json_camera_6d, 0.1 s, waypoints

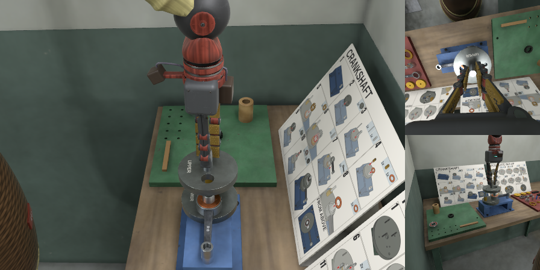R 8 34 788, 3 77 64, 16 -64 75, 18. Camera 743, -4 -77 -64
{"arm": {"position": [0.008, 0.034, 0.788], "rotation": [-0.987, -0.077, 0.142, 0.158, -0.639, 0.753], "gripper": 0.018}}

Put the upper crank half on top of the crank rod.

{"arm": {"position": [0.009, 0.036, 0.789], "rotation": [-0.985, -0.084, 0.149, 0.168, -0.635, 0.754], "gripper": 0.009}}
